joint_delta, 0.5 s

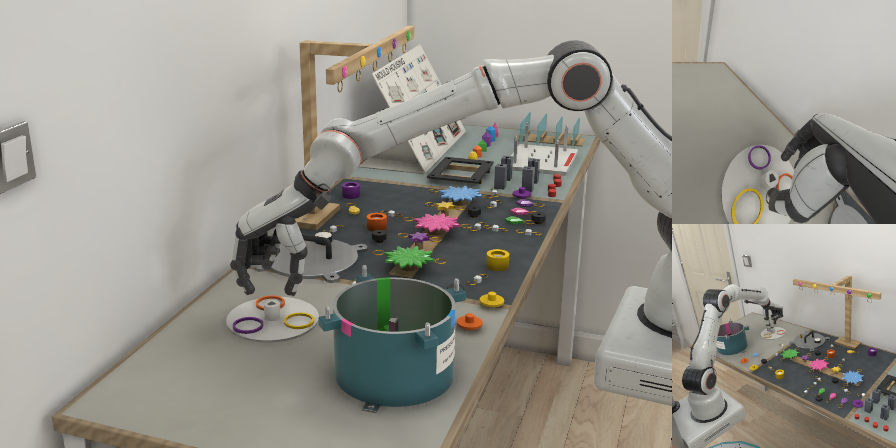R joints -23 34 79 -13 35 -3, 753 310 71, 0 0 -100, 94 34 0, 33, tips 21 29 176, 22 105 178, 9 61 105, -14 57 94, -31 56 84. Torso joints 374. Base. Camera -49 1576 790, 43 -82 -37, -89 -45 -3

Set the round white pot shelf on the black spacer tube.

R499516522505452517467t500516501i500483500m500500500r500500499l501500500 B500500500
